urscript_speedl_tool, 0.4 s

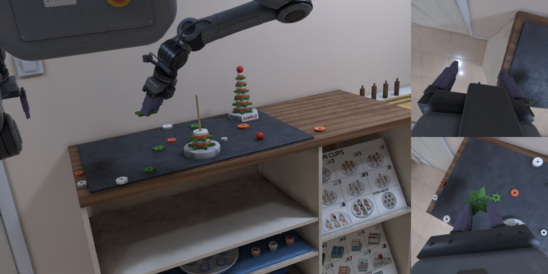R -207 332 1233, -48 82 32, 56 0 83, 35. L -631 302 1188, -11 96 28, 93 0 37, 94. Base. Camera 513, -3 34 94, 100 10 0

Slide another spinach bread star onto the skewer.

speedl(in_tool([-0.067, 0.152, -0.169, -0.07, 0.00, 0.10]), a=5) # right
rq_move(170) # right
speedl(in_tool([0.000, 0.000, 0.000, 0.00, 0.00, 0.00]), a=5) # left
rq_move(0) # left
set_base([0.000, 0.000, 0.000])
